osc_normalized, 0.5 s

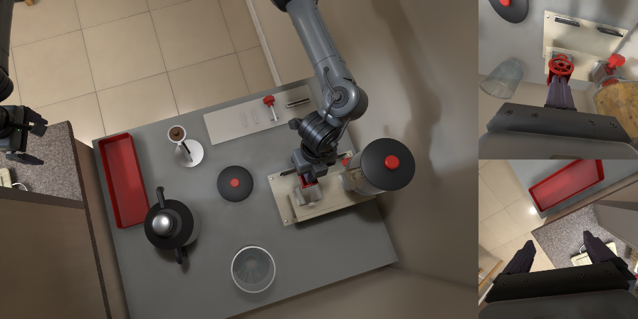R 462 -28 329, 1 1 -100, 93 36 1, 94. L 309 648 263, 25 18 -95, -59 81 0, 2. Base. Camera 502 518 1111, -20 -7 -98, -33 95 0

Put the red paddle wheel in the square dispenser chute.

[0.000, 0.000, 0.000, 0.000, 0.000, 0.000, -1.00, 0.142, 0.150, -0.052, -0.005, 0.001, 0.002, 1.00, 0.000, 0.000, 0.000]
